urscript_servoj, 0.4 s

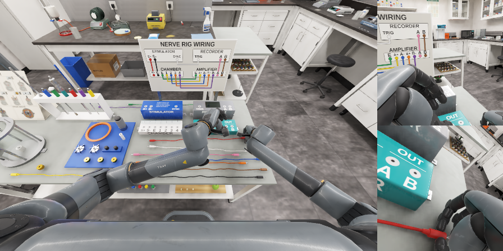R joints 6 51 -35 100 12 -55 64, 545 -339 -2, -1 0 -100, 95 -30 -1, 0, tips 17 33 107, 25 56 108, 6 44 70, -13 41 63. L joints 28 21 -63 114 -12 -57 94, 491 -155 213, 21 -64 -74, -96 2 -28, 27, tips 17 -25 124, 26 -69 125, 6 -68 125, -13 -40 67. Torso joints 715. Base. Head 0 52. Camera 125 0 662, 62 0 -79, 0 -100 0
servoj([0.1003, 0.8944, -0.6092, 1.7421, 0.2073, -0.9561, 1.1165]) # right
rq_move(255) # right
set_thumb([0.017, 0.033, 0.107]) # right
set_index([0.025, 0.056, 0.108]) # right
set_middle([0.006, 0.044, 0.070]) # right
set_ring([-0.013, 0.041, 0.063]) # right
servoj([0.4904, 0.3684, -1.0985, 1.9856, -0.2130, -0.9939, 1.6484]) # left
rq_move(183) # left
set_thumb([0.017, -0.025, 0.124]) # left
set_index([0.026, -0.069, 0.125]) # left
set_middle([0.006, -0.068, 0.125]) # left
set_ring([-0.013, -0.040, 0.067]) # left
set_torso([0.715])
set_base([0.000, 0.000, 0.0000])
set_head([-0.0003, 0.9067])

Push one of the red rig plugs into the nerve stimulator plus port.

servoj([0.0980, 0.9131, -0.5947, 1.7788, 0.2260, -0.9822, 1.1111]) # right
set_thumb([0.018, 0.042, 0.103]) # right
set_index([0.024, 0.048, 0.105]) # right
set_middle([0.006, 0.044, 0.066]) # right
set_ring([-0.013, 0.041, 0.059]) # right
servoj([0.4901, 0.3686, -1.0986, 1.9865, -0.2135, -0.9943, 1.6484]) # left
rq_move(184) # left
set_index([0.025, -0.068, 0.125]) # left
set_ring([-0.013, -0.040, 0.066]) # left
